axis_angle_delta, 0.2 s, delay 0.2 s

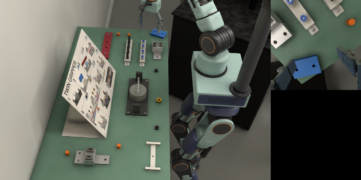R 310 -446 63, 0 0 -100, 93 -37 0, 100. Base. Camera 306 1075 1144, 4 -69 -73, -100 -7 1

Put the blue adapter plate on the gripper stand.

position: -4.3 -1.3 -0.8; rotation: 0.01 0.03 -1.00 1.5
